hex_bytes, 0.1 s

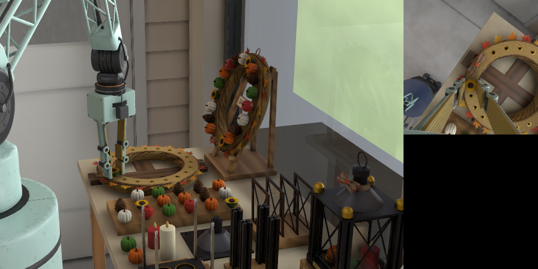R -260 793 1861, 0 100 -1, 71 1 71, 34. Base. Camera 858, 0 35 94, 100 -1 0

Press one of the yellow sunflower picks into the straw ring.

8008007F3800800800B98800800800
